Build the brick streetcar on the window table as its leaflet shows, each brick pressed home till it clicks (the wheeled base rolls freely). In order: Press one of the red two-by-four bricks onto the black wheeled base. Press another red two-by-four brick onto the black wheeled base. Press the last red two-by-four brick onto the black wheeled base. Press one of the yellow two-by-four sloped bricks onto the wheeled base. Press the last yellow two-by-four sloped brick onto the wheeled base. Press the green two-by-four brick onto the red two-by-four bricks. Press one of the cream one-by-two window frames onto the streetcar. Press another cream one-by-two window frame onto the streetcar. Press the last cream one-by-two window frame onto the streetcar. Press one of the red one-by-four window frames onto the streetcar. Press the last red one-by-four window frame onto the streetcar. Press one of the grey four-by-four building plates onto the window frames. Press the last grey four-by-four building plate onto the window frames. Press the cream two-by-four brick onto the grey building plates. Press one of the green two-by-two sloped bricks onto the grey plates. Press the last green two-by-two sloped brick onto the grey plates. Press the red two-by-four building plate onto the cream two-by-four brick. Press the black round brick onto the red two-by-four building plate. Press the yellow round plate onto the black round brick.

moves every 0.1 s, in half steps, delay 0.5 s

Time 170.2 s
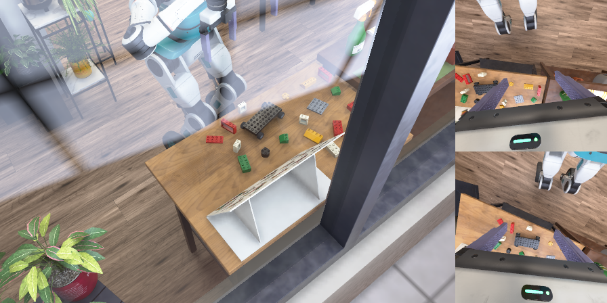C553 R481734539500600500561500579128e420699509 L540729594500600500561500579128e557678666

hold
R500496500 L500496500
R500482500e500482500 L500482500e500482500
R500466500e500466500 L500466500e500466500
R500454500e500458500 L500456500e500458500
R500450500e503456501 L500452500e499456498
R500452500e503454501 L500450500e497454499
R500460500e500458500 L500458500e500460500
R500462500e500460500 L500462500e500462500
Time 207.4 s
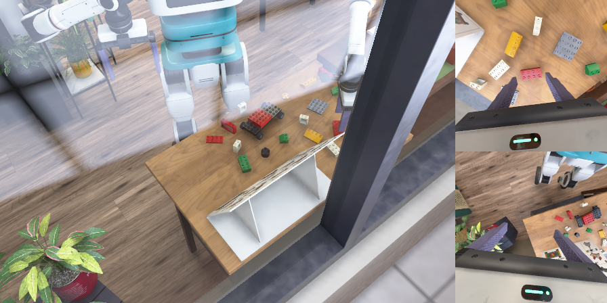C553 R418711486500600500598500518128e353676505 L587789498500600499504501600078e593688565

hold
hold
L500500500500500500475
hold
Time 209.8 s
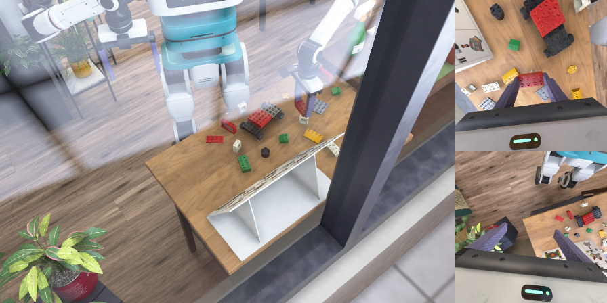C553 R418711486500600500598500518128e353676505 L546780509501600500451500587063e592685560

hold
hold
hold
hold
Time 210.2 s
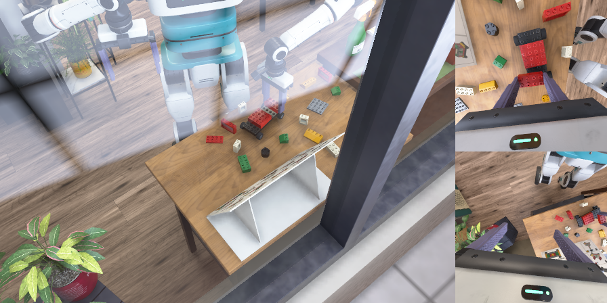C553 R418711486500600500598500518128e353676505 L522784516501600500426501567063e585689546

L501500497
hold
hold
hold
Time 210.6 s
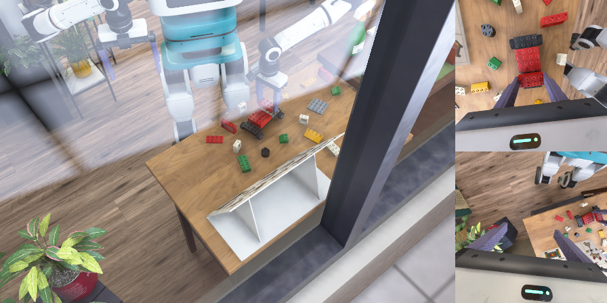C553 R418711486500600500598500518128e353676505 L522784517500600499425500566063e585689546

hold
hold
hold
hold
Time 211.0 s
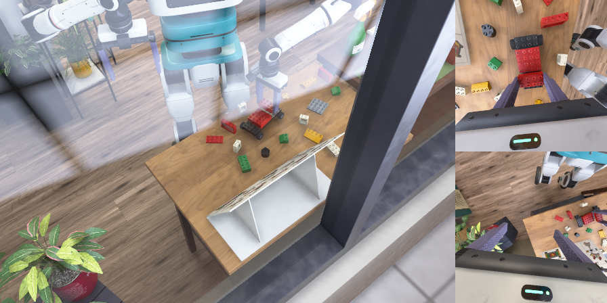C553 R418711486500600500598500518128e353676505 L522784516500600499425501566063e585689546

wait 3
L501514502
L502528503
L501528502
L501520497
L498514497
L496512498
hold
L498502501
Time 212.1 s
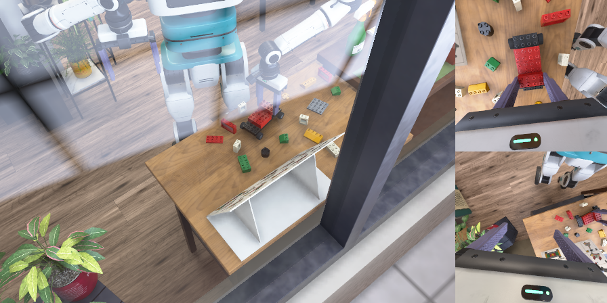C553 R418711486500600500598500518128e353676505 L522789516500600500425500566063e584691546

L498502504
L498504504
L499510503
L501516502
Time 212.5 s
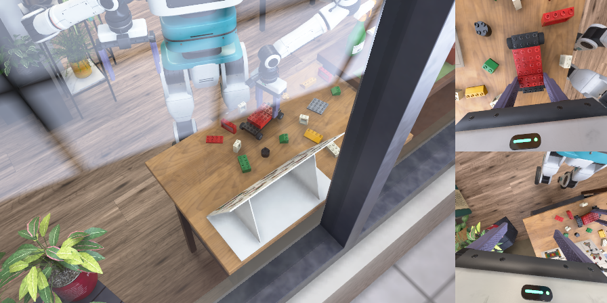C553 R418711486500600500598500518128e353676505 L521791516500600499425501566063e583692545

L501524502
L504530502
hold
hold
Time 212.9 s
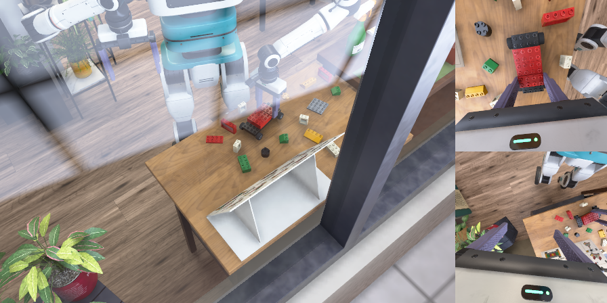C553 R418711486500600500598500518128e353676505 L521791516500600499424501566063e583693545

L505514504
L505506504
L502504503
hold
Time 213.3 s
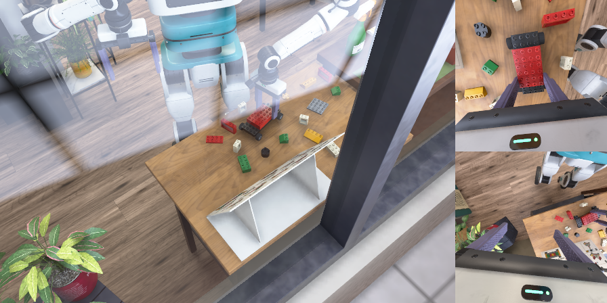C553 R418711487500600500598500518128e353676505 L521792515500600499425500566063e583693544

L501502502
hold
hold
L501502502502500499515
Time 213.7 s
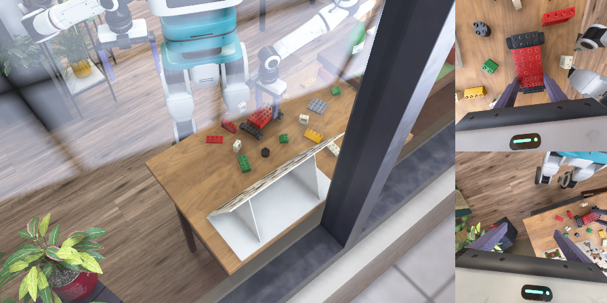C553 R418711486500600500598500518128e353677505 L521792516500600499425500566063e583693545

hold
L500500500
L500500500500500500500
hold
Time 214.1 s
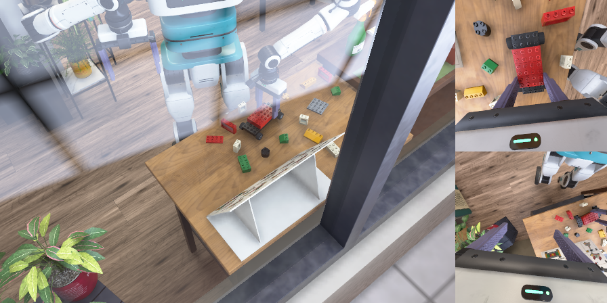C553 R418711486500600500598500518128e353676505 L521792516500600499425500566063e583693545

hold
hold
hold
L500474500
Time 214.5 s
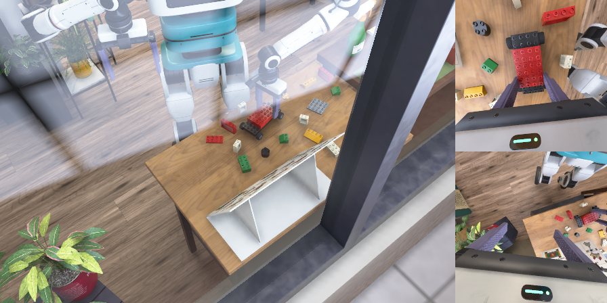C553 R418711486500600500598500518128e353676505 L521792516500600500424500566078e583693545

L506448501500496500500e512470514
L537444512500474500500e528464546
L568452527500452500500
L579464543501444502500
L579476558500442500500
L577486564502440499500
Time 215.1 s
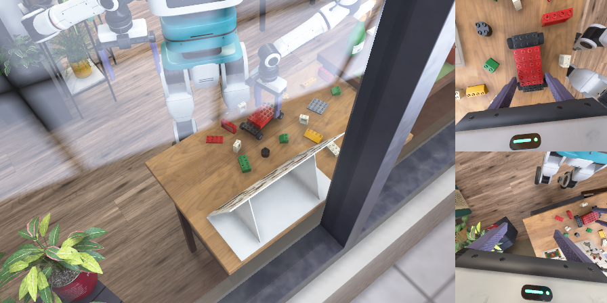C553 R418711486500600500598500518128e353676505 L522786516500600500424500565078e585690546

L574496571502442499500
L571502573502442499500
L567508578502442499500
L562516581500442500500e473506633
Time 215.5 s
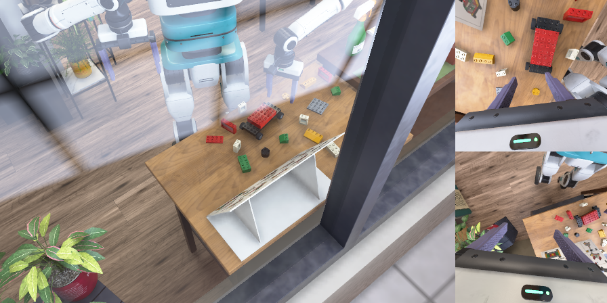C553 R418711486500600500598500518128e353676505 L539778525500600499404500529078e595686570

L556524583500442500500e461508625
L546532583502442499500e457504605
L535536578502446499500e457498584
L521526549502468499500
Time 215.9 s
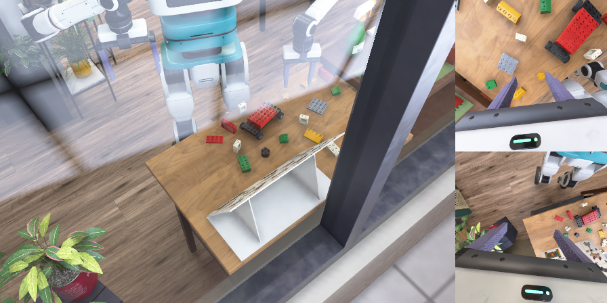C553 R418711486500600500598500518128e353676505 L555778541500600500401500484078e596687600

L506508516502490499500
hold
hold
L502544499
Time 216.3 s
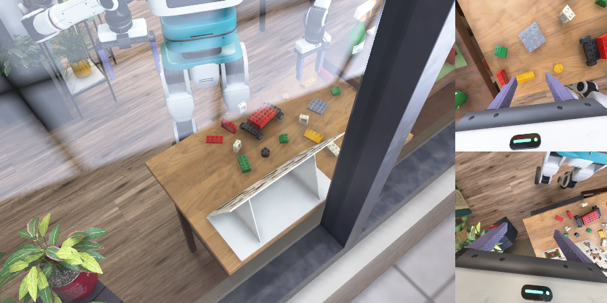C553 R418711486500600500598500518128e353676505 L565784559500600500418499443078e587688625

L502584499e538486434
L502572499e534486436
L498540501e518494462
L498514501497500499500e507498486
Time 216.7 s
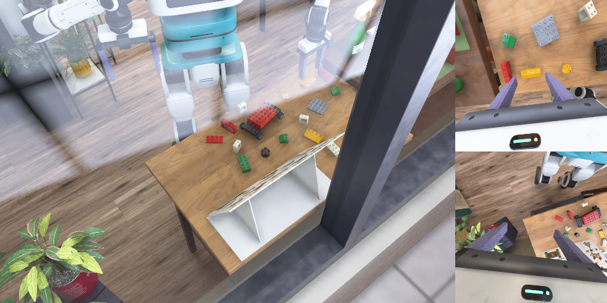C553 R418711486500600500598500518128e353676505 L566785561500600500421500439078e586688626

L500502500e502498496
hold
hold
L500500500500500500475
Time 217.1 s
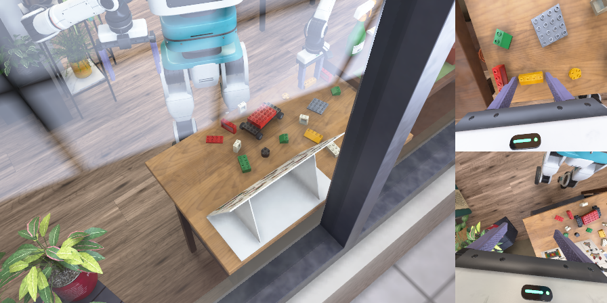C553 R418711486500600500598500518128e353676505 L566800561500600501421500439078e592686614

hold
hold
hold
hold
hold
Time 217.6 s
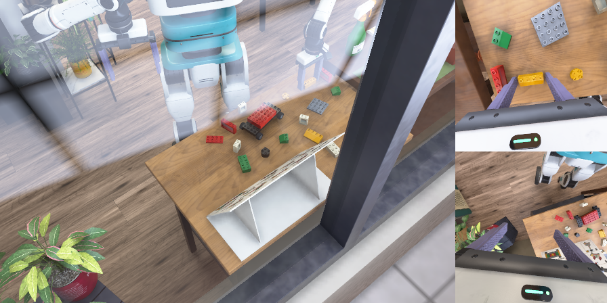C553 R418711486500600500598500518128e353676505 L566800561500600500421500439078e592686613

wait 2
L500446500
L494400494500504500500
L471412474500530500500
L446446447502558499500
L433470429503570501500
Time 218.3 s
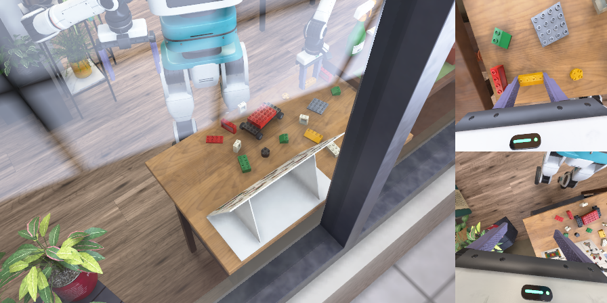C553 R418711486500600500598500518128e353676505 L566800561500600500421500439063e592686613

L429484427501572502500
L428492428498570501500
L427496426498570501500
L428502425500570500500e500518360
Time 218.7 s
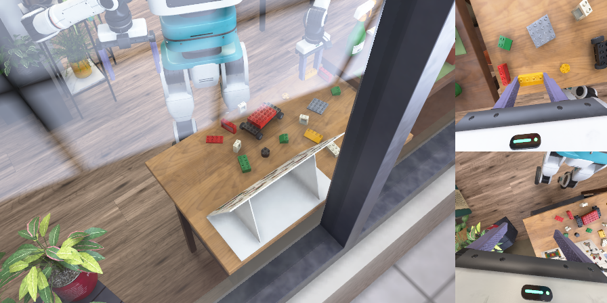C553 R418711487500600500598500518128e353676505 L562784557500600499412500452063e591684616

L428508428500570500500e486510360
L428518428498570501500
L434522433498564501500
L460516462498540501500
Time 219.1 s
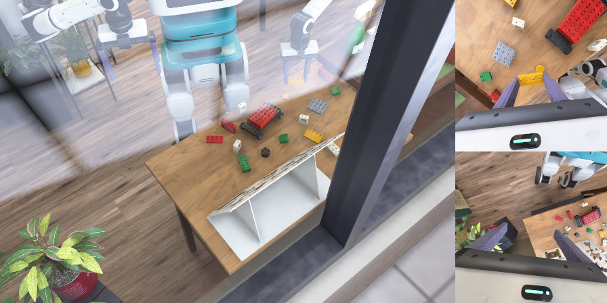C553 R418711486500600500598500518128e353676505 L546780541500600500400500506063e597690587

L488506489
L500500500
hold
hold
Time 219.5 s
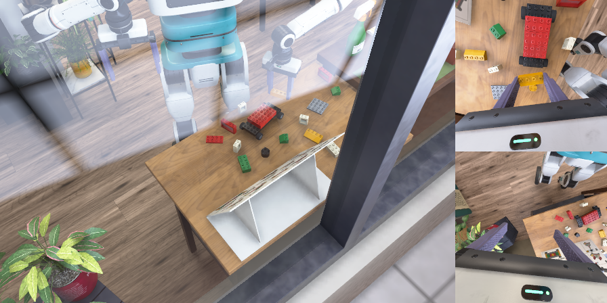C553 R418711486500600500598500518128e353676505 L530783525501600500418500557063e590693557

hold
hold
hold
L503514501
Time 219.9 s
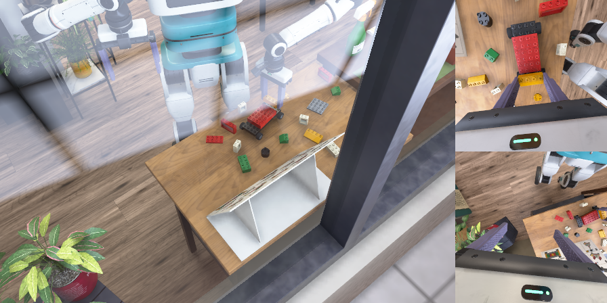C553 R418711486500600500598500518128e353676505 L526784522500600499425501566063e589693556

L504528502
L501528502
L499522498
L498516497
L496512498
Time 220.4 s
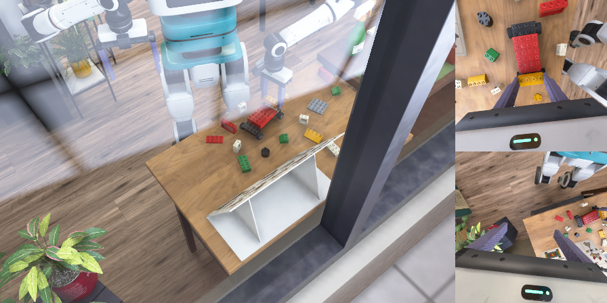C553 R418711486500600500598500518128e353676505 L526785522500600499424501566063e589694556

L497506499
L497502502
hold
L497504502
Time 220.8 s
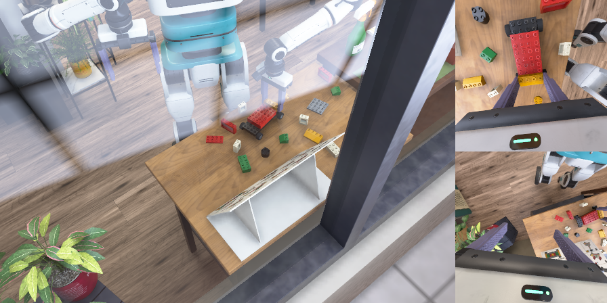C553 R418711486500600500598500518128e353676505 L527790522500600499424501565063e589696555

L498510501
L501516502
L502524503
L502530503503500501500
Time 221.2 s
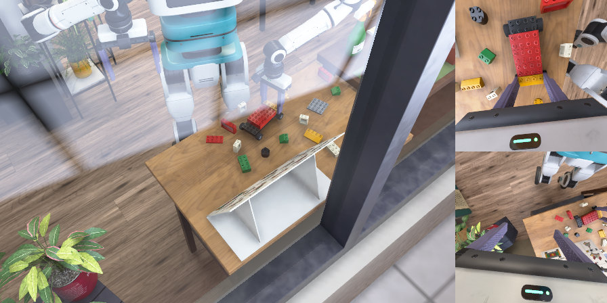C553 R418711486500600500598500518128e353676505 L526791521500600499424501565063e588697554

L503526505
L506524506
L506514506
L503506505
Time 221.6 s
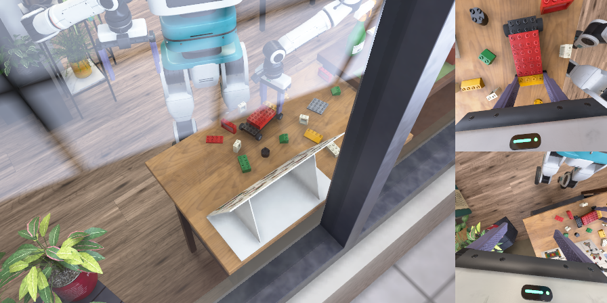C553 R418711487500600500598500518128e353676505 L526792521500600498424501565063e588697554

L502504503
L501502502
hold
hold
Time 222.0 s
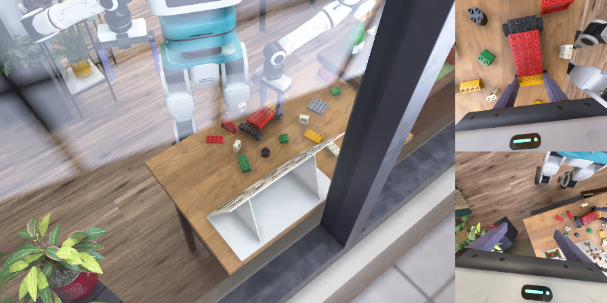C553 R418711487500600500598500518128e353676505 L526792521500600499424500566063e588697554

hold
L500502500500500500515
hold
L500500500
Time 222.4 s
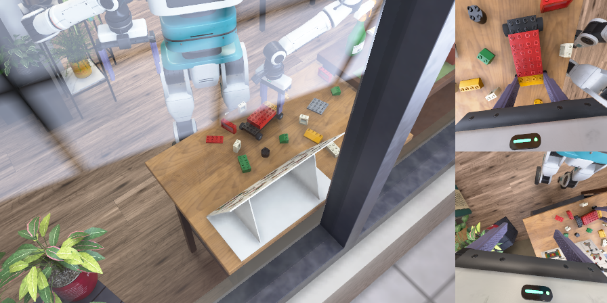C553 R418711486500600500598500518128e353676505 L526792522500600500424500566063e588697554

hold
hold
hold
hold
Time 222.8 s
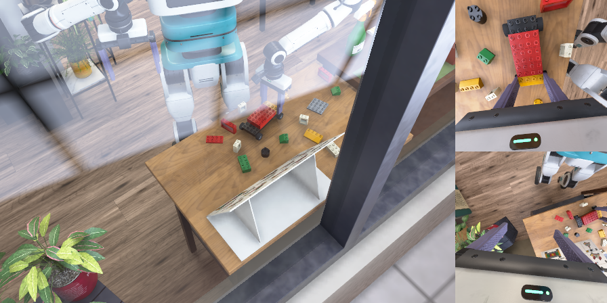C553 R418711486500600500598500518128e353676505 L526792521500600500424500566063e588697554

hold
L500474500
L507448496e508470509
L533440473
L563444451
L580462437502498499500
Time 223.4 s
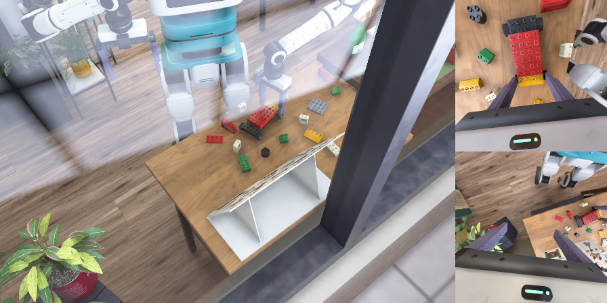C553 R418711486500600500598500518128e353676505 L526792522500600500424500566078e588697554

L586482431502496499500
L589500428500496500500
L589516428
L584534432499498498500
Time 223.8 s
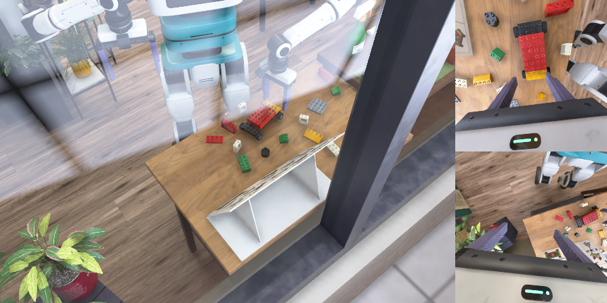C553 R418711486500600500598500518128e353676505 L533780516500600499424500566078e591690559

L574546441499498498500
L544532466e492506481
L514512488
L501500497
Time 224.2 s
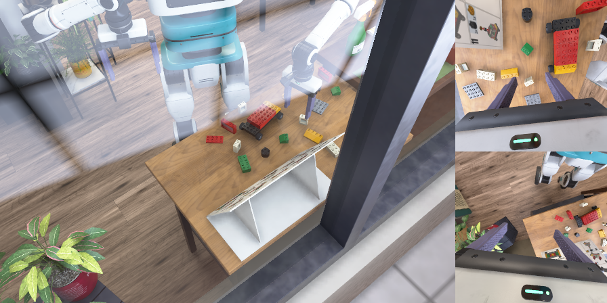C553 R418711486500600500598500518128e353676505 L553779499499600500423499564078e591689560

hold
hold
hold
L500544500
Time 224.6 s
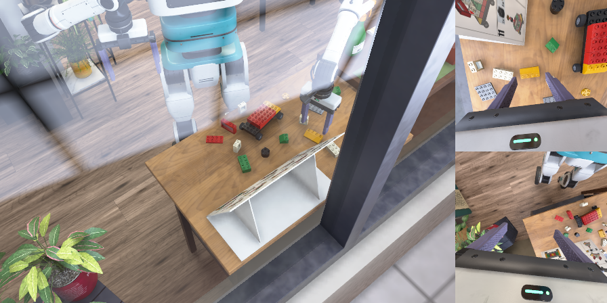C553 R418711486500600500598500518128e353676505 L563786491499600500422499563078e590691556

L500582500
L501572502
L500540500
L498518501
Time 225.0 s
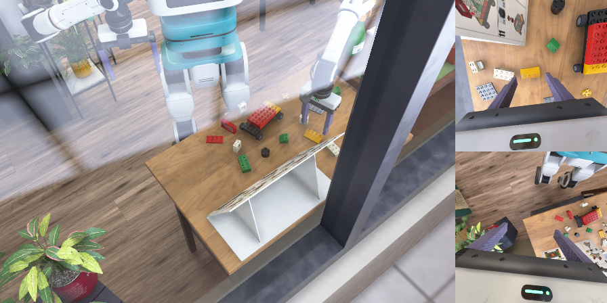C553 R418711486500600500598500518128e353676505 L563786491500600500422500563078e590691556

hold
hold
hold
L500500500500500500475
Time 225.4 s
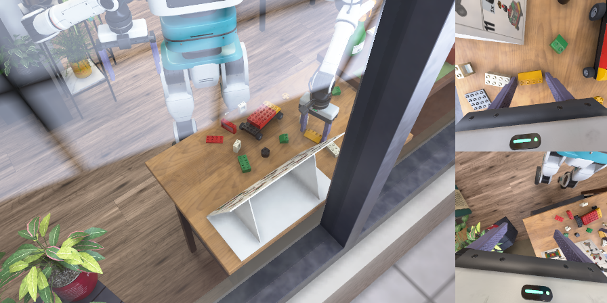C553 R418711486500600500598500518128e353676505 L563800491500600500422500563078e588697553

hold
hold
hold
hold
hold
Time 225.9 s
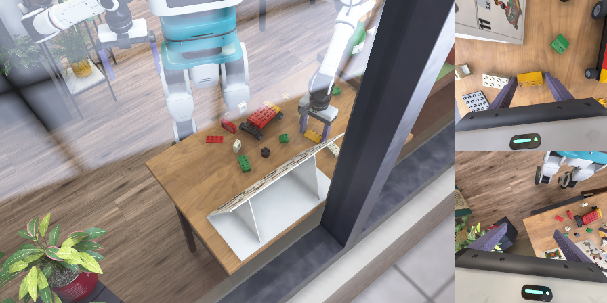C553 R418711486500600500598500518128e353676505 L563800491500600500422500563078e587697553

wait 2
L499446498
L493398500
L459410503
L422446509e494478484
L403470510502502499500e486486468
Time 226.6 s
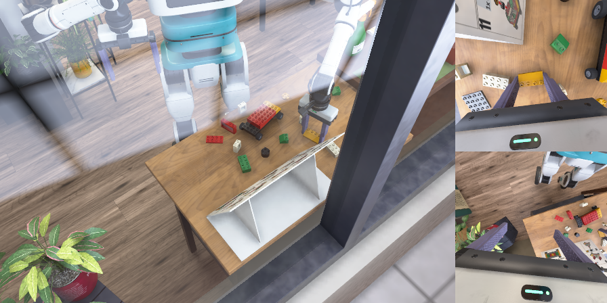C553 R418711486500600500598500518128e353676505 L563800491500600500422500563063e587697553

L396482510e479496458
L395492512501502502500e477500455
L396496510
L396502510501502502500
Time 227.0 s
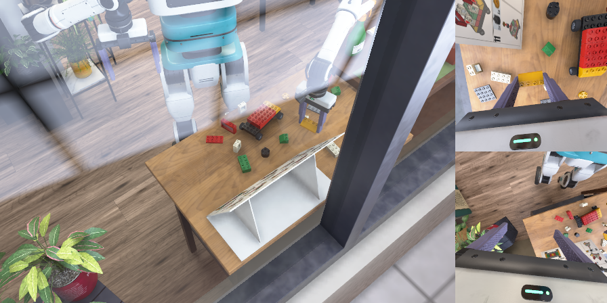C553 R418711486500600500598500518128e353676505 L554783492500600500422500563063e589691554

L396508510
L397518511500502500500
L406522510
L441516506
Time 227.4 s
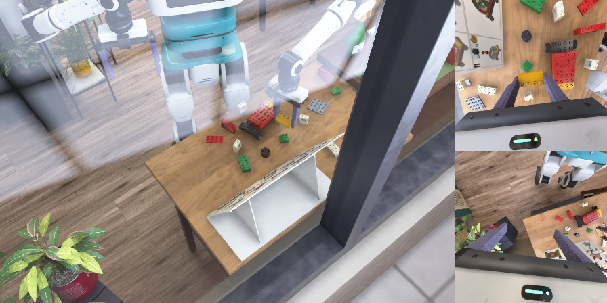C553 R418711486500600500598500518128e354677505 L531780495500600500423500564063e583690544

hold
hold
hold
hold
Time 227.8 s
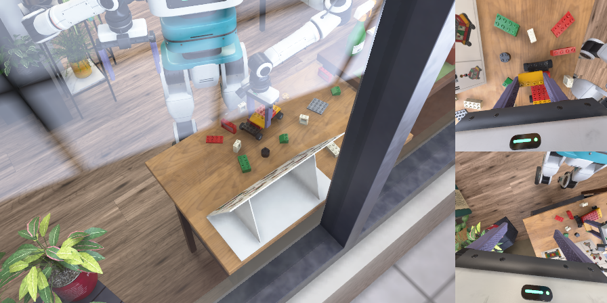C553 R418711486500600500598500518128e354677505 L508784498501600500424500565063e571694531

hold
L500500500
hold
hold
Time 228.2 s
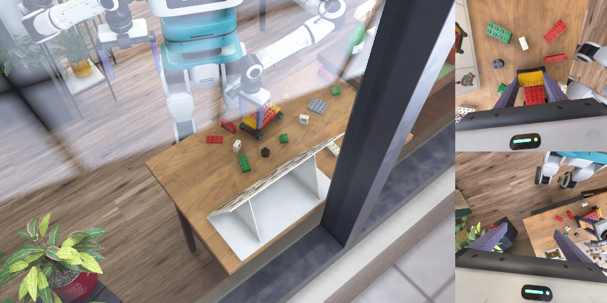C553 R418711486500600500598500518128e354677505 L506784498500600500424500565063e570695530

L499516498
L499528498
L500528500
L503520501498502501500
L502516503
L502512503
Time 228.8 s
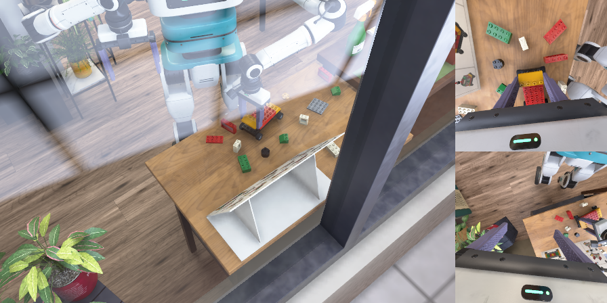C553 R418711486500600500598500518128e354677505 L506785498500600500424500565063e570696529

L499506503
L498502501
L497504502
hold
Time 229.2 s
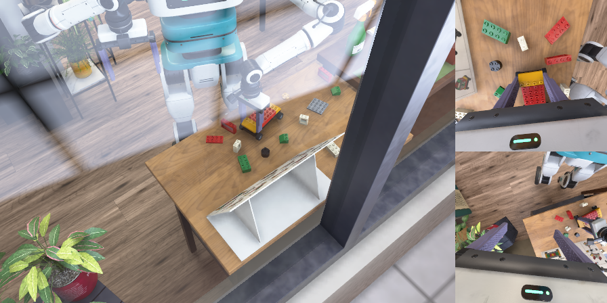C553 R418711486500600500598500518128e354677505 L506790498500600500425500566063e570699530

L499510503
L501516502
L502524503
L502530503
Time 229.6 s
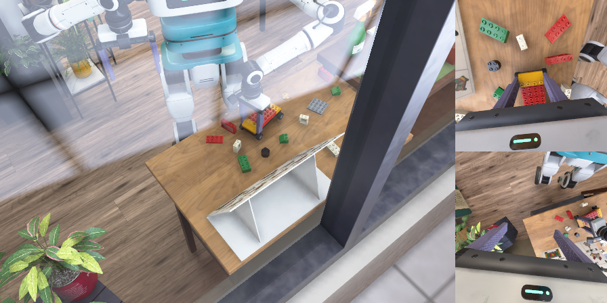C553 R418711486500600500598500518128e354677505 L506791498500600499425500566063e570699530

L502526503
L504524507
L504516507e497500499
L504506507
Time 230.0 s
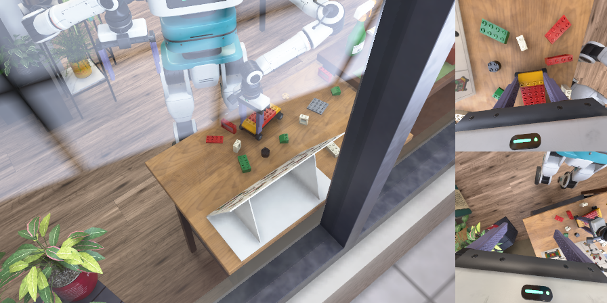C553 R418711487500600500598500518128e353677505 L506792498499600499425500566063e569700530

L503504505
hold
hold
hold
